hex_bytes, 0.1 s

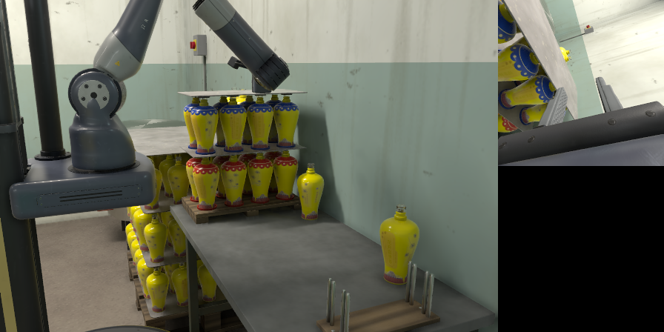R 19 24 1285, -16 1 99, 0 -100 1, 47. Base. Camera 504, 0 23 97, 100 1 0

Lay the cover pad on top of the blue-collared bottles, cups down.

done
